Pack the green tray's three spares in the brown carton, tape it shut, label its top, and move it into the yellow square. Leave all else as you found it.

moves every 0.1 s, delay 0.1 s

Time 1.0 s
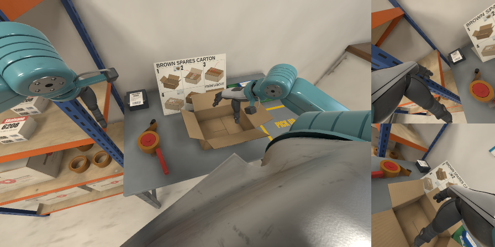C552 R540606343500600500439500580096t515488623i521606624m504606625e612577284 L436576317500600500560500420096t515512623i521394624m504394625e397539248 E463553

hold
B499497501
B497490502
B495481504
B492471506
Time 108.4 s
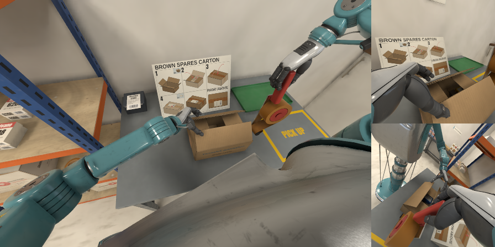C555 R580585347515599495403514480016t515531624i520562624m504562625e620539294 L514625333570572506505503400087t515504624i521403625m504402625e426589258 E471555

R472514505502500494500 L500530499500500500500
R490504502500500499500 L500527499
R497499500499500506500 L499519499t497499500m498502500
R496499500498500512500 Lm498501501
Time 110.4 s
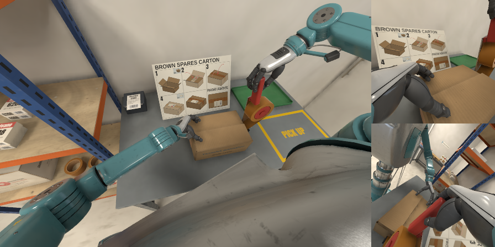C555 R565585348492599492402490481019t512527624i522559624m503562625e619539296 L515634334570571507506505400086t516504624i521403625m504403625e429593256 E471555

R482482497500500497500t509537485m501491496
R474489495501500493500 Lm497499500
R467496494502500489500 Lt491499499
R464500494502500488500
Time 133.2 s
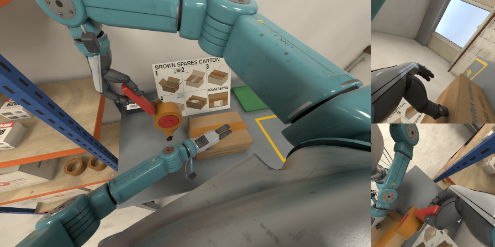C555 R462574325563577512425564484017t516531624i522563624m504564625e519531329 L534627318558565549437574476084t514501623i521403625m504402625e434600248 E471555

L492466499
L483463493t500503500
L471477486t498492504
L460489481t499490504
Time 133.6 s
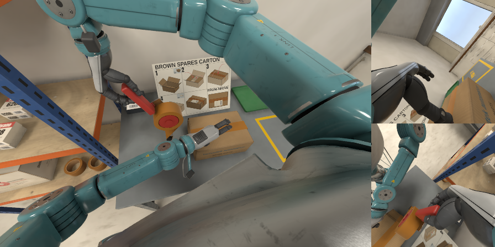C555 R462574325563577512425564484017t516531624i522563624m504564625e519531328 L529615316558566549437574475096t516513621i521403625m504402625e421594251 E471555

L454497478t501492503
L451501477t503497501
L451503476t499499500
L451504476t498499500
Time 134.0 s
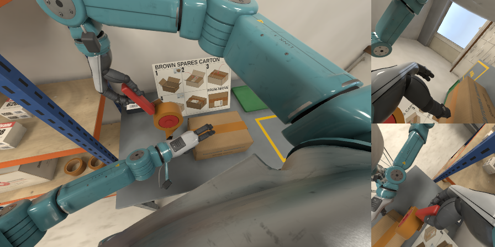C555 R462574325563577512425564484017t516531624i522563624m504564625e519531328 L509614307558565549437574475087t517505624i521403625m504402625e403592239 E471555

L451505476
L451507477
L452509477e476492455
L452510477e481492454
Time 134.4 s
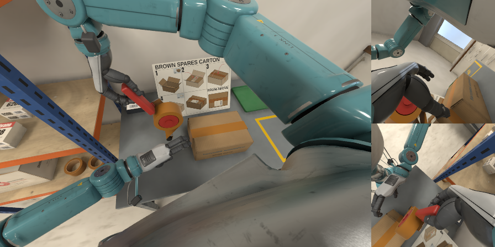C555 R462574325563577512425564484017t516531624i522563624m504564625e519531328 L488616297558565549437574475086t515504624i521403625m504402625e390588221 E471555

L452512476e484490455
L452513476e487489459
L452513477e489487462
L452512478e491486466
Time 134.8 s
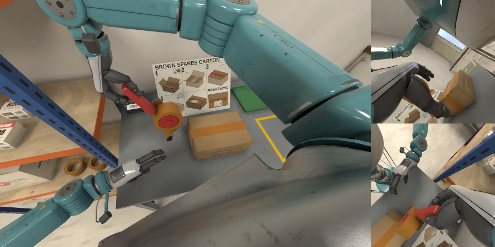C555 R462575325563577512425564484017t516531624i522563624m504564625e519531328 L467621287558565549437574475086t515504624i521403625m504402625e384584203 E471555

R500499500501500499500 L455511479
L472508487
Rt503532486m501487495 L490503496
L499501500
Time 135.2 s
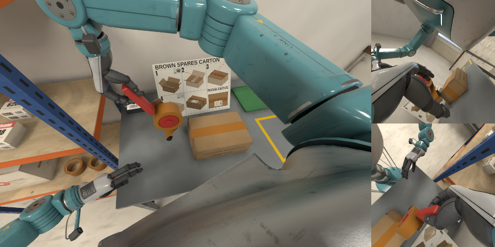C555 R462575325563577512425564485017t516531624i522563624m504564625e519531329 L452625280558565549438574475086t515504624i521403625m504402625e382580195 E471555

hold
hold
B498506493
B494516479
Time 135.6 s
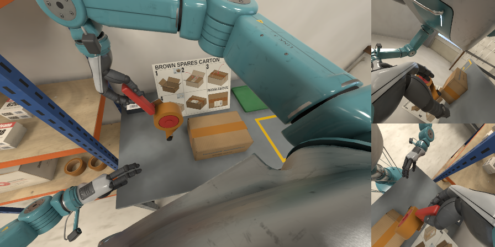C555 R462575325563577512425564485017t516531624i522563624m505564625e519531328 L452625280558565549437574475086t515504624i521403625m504402625e382580195 E471555

B490527464
B487538452
B484546442
B483552434
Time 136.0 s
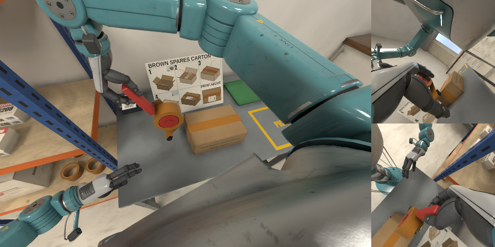C555 R462575325563577512425564485017t516531624i522563624m505564625e519531326 L452625280558565549437574475086t515504624i521403625m504402625e379580196 E471555

B483555430
B483556429
B483554431
B484549436
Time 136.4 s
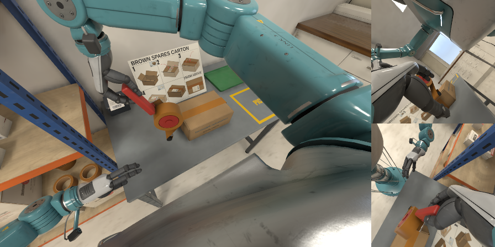C555 R462575325563577512425564485017t516531624i522563624m505564625e520531326 L452625280558565549437574475086t515504624i521403625m504402625e380580196 E471555

B486543444
B488535455
B491524468
B495513482
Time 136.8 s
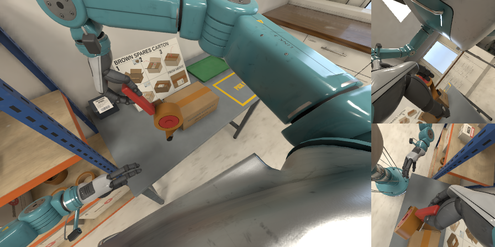C555 R462575325563577512425564485017t516531624i522563624m505564625e520531328 L452625280558565549438574475086t515504624i521403625m504402625e382580196 E471555

hold
hold
hold
hold
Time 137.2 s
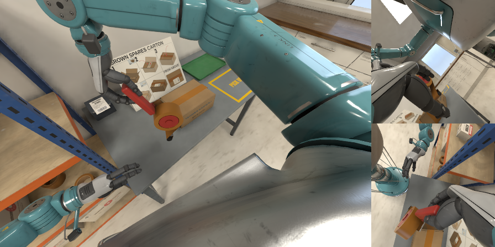C555 R462575325563577512425564485017t516531624i522563624m505564625e519531328 L452625280558565549437574475086t515504624i521403625m504402625e382580195 E471555

hold
hold
hold
R504497496501504500500
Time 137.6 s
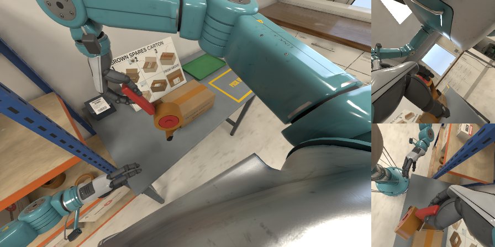C555 R462575325563577512425564485017t516531624i522563624m505564625e519531328 L452625280558565549437574475086t515504624i521403625m504402625e382580195 E471555

R507495491501507501500
R509494489501509501500
R510494488501510501500
R513493486501513502500
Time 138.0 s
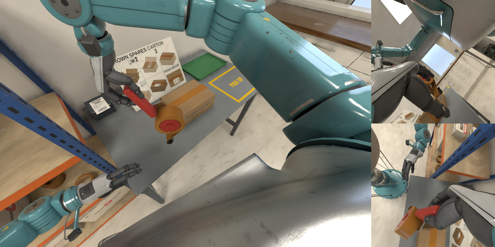C555 R465573320562578506422562495017t516531624i522563624m505564625e524530330 L452625280558565549437574475086t515504624i521403625m504402625e382580195 E471555

R515491482501516503500
R514492484501515503500
R511493487501512502500
R509494490501510502500
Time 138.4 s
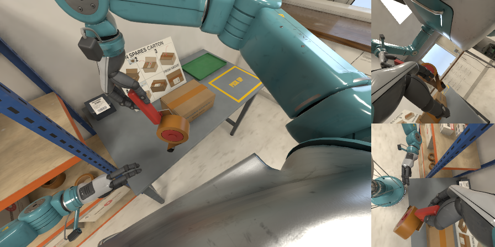C555 R471570313557582494419557514017t516531624i522563624m505564625e531529333 L452625280558565549437574475086t515504624i521403625m504402625e382580195 E471555

R509494490501510502500t504532486m500487494
R510493487501513502500
R512492485501517503500
R511491485501519504500e516492503
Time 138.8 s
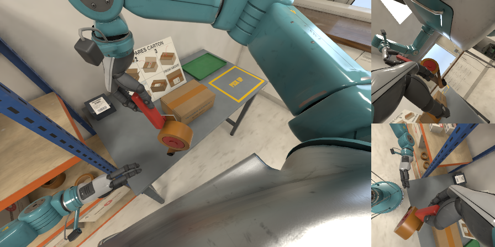C555 R475568308551585486421553530017t517531624i522563624m504563625e536527334 L452625280558565549437574475086t515504624i521403625m504402625e382580195 E471555

R509491488501519504500e514490501
R504493491501518504500e510490500
R500494495501518504500e505492499
R495495500501517503500
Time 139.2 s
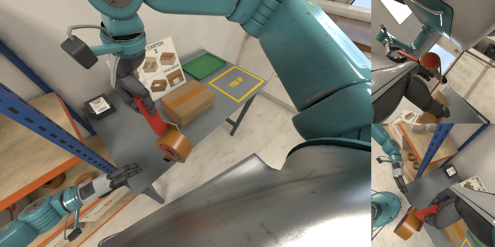C555 R477565303539589475428546552017t517531624i522563624m504563625e541524334 L452625280558565549437574475086t515504624i521403625m504402625e382580195 E471555

R492496503501516503500
R489498506501516504500
R487499509502516504500
R484501512502516504500
